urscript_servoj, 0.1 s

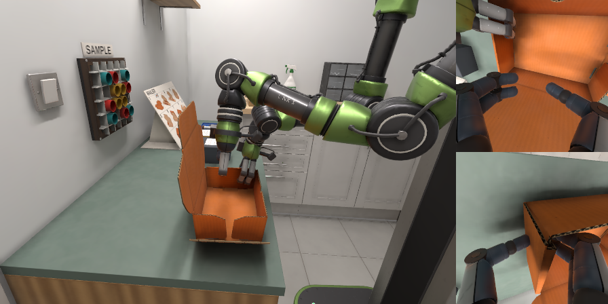R joints -16 -2 96 -28 -86 -72, 495 -131 845, 24 27 -93, -9 96 25, 4, tips 0 -10 126, 12 12 128, -12 10 130. L joints -27 21 86 -23 -110 -69, 557 -19 955, 9 -33 -94, 3 95 -33, 40, tips 0 29 130, 12 -28 130, -12 -28 130. Torso joints 720. Base. Camera 547 569 1240, -1 -93 -38, -100 -1 3
servoj([-0.2727, -0.0413, 1.6807, -0.4843, -1.5092, -1.2612]) # right
rq_move(247) # right
set_thumb([0.000, -0.010, 0.126]) # right
set_index([0.012, 0.012, 0.128]) # right
set_middle([-0.012, 0.010, 0.130]) # right
servoj([-0.4774, 0.3675, 1.4969, -0.3939, -1.9238, -1.2046]) # left
rq_move(175) # left
set_thumb([0.000, 0.029, 0.130]) # left
set_index([0.012, -0.028, 0.130]) # left
set_middle([-0.012, -0.028, 0.130]) # left
set_torso([0.720])
set_base([0.000, 0.000, 0.0000])

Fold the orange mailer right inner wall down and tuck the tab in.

servoj([-0.2716, -0.0400, 1.6774, -0.4830, -1.5087, -1.2610]) # right
rq_move(255) # right
set_thumb([0.000, -0.001, 0.121]) # right
set_index([0.012, 0.007, 0.126]) # right
set_middle([-0.012, -0.003, 0.122]) # right
servoj([-0.5057, 0.3889, 1.4421, -0.1781, -1.7728, -1.0904]) # left
set_base([0.000, 0.000, -0.0001])
